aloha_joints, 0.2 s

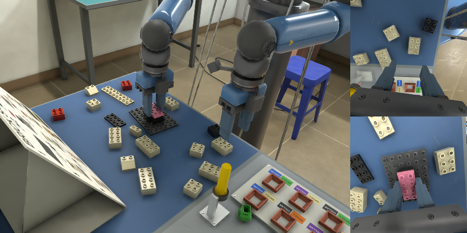R joints -31 -11 93 0 -82 -50, 316 -74 38, 0 -1 -100, -99 15 0, 31. L joints -12 -25 115 0 -90 93, 274 173 99, 0 0 -100, -99 15 0, 52. Torso joints 820. Base. Camera 785 457 539, -58 -55 -59, -72 69 7
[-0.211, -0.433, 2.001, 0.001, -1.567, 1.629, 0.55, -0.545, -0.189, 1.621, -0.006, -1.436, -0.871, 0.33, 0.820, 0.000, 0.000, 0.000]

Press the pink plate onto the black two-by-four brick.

[-0.209, -0.431, 2.001, 0.001, -1.569, 1.626, 0.55, -0.546, -0.187, 1.611, -0.006, -1.428, -0.870, 0.01, 0.820, 0.000, 0.000, 0.000]
